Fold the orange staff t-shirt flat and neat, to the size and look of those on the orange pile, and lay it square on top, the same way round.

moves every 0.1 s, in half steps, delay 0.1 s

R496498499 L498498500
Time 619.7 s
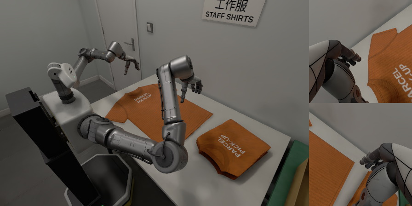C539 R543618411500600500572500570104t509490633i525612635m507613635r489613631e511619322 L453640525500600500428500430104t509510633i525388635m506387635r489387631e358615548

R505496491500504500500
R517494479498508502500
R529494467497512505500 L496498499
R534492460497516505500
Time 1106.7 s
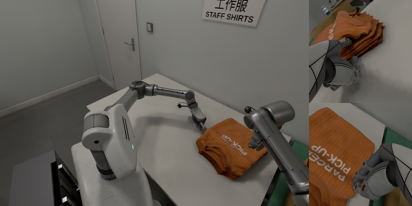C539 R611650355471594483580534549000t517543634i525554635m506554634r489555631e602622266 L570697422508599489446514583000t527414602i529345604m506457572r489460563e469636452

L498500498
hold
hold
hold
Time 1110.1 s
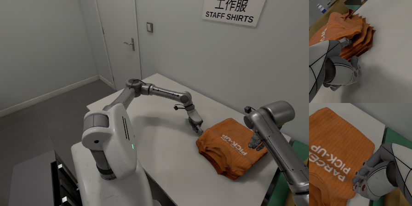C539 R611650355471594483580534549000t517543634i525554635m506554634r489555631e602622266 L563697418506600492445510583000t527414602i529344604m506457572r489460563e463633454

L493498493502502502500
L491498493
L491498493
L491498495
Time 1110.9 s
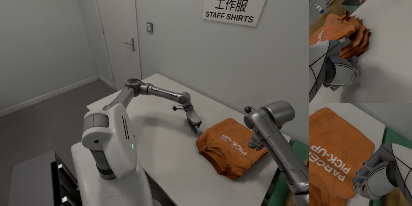C539 R611650355471594483580534549000t517543634i525554635m506554634r489555631e602622266 L560697416505600493446509583000t527414602i528344604m506457572r489460563e461633454

L495498495
hold
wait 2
L500496498500500500500
L500494498498500498500
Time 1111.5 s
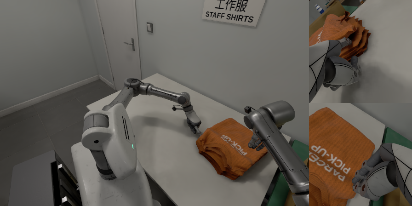C539 R611650355471594483580534549000t517543634i525554635m506554634r489555631e602622266 L559697416505600493446509583000t527414602i529344604m506457572r489460563e461632454

L499492496495500497500
L499492496493500495500
L502492498493500495500
L502492498493500495500
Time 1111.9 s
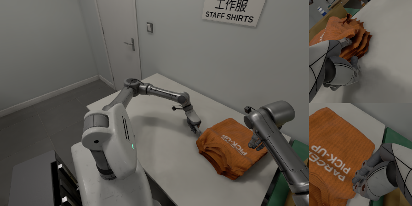C539 R611650355471594483580534549000t517543634i525554635m506554634r489555631e602622266 L559696415507599490446512583000t527414602i529345604m506457572r489460563e460633454

L501492496493500495500e502504500
L499492496493498497500
L500490498495498497500
L500492498495500497500
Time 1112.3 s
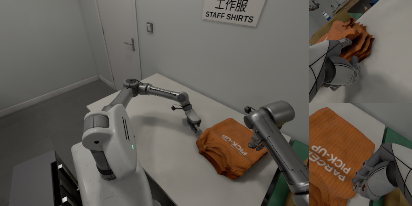C539 R611650355471594483580534549000t517543634i525554635m506554634r489555631e602622266 L560695415510598485446518582000t527414602i529345604m506457572r489460563e459634454

hold
L500498498
hold
hold
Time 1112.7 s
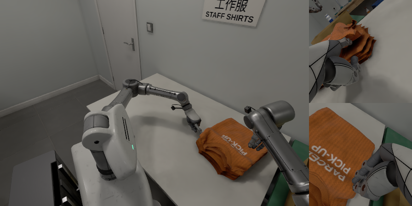C539 R611650355471594483580534549000t517543634i525554635m506554634r489555631e602622266 L560694415511598483446521582000t527414602i529345604m506457572r489460563e458634454

L504494497502500502500
L508492497505500503500
L511490496509500505500
L511490496511500506500
L513492496512500508500
